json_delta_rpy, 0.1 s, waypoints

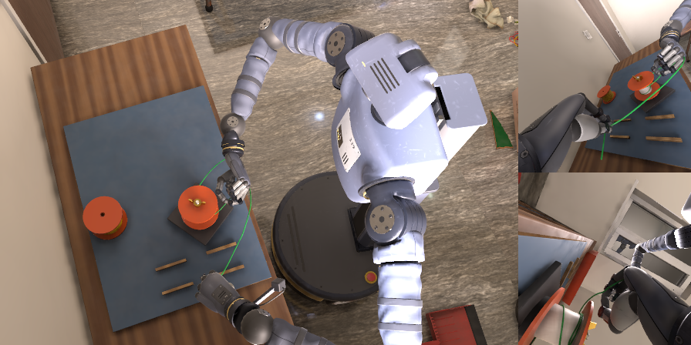R 440 30 923, 69 70 -18, -70 71 4, 0, tips 17 41 106, 20 50 108, 6 45 63, -10 43 56, -22 42 51. L 489 260 997, 20 -24 -95, -61 73 -31, 0, tips 16 -44 125, 24 -51 126, 7 -48 126, -10 -43 56, -22 -42 51. Base. Camera 429 506 2355, -7 -36 -93, -99 15 1

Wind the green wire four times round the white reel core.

{"right": {"position": {"x": -0.4, "y": 0.1, "z": 0.6}, "rotation": {"roll": 0.0, "pitch": 0.0, "yaw": 0.1}, "thumb": {"thumb_x": 3.3, "thumb_y": 18.8, "thumb_z": -13.2}, "index": {"index_x": 3.9, "index_y": -17.9, "index_z": -14.3}, "middle": {"middle_x": -0.1, "middle_y": -0.8, "middle_z": 0.6}, "ring": {"ring_x": 0.8, "ring_y": -0.4, "ring_z": 1.3}, "little": {"little_x": 0.3, "little_y": 0.0, "little_z": 0.0}}, "left": {"position": {"x": 3.1, "y": 6.1, "z": 1.7}, "rotation": {"roll": 0.4, "pitch": -0.4, "yaw": 0.0}, "thumb": {"thumb_x": 1.4, "thumb_y": -24.0, "thumb_z": -10.4}, "index": {"index_x": -3.7, "index_y": 13.6, "index_z": -5.5}, "middle": {"middle_x": -2.4, "middle_y": 11.6, "middle_z": -6.7}, "ring": {"ring_x": -0.1, "ring_y": -0.2, "ring_z": -0.1}, "little": {"little_x": 0.7, "little_y": 0.7, "little_z": 0.2}}, "base": {"forward": 0.7, "left": 0.0, "turn_left": 0.0}}
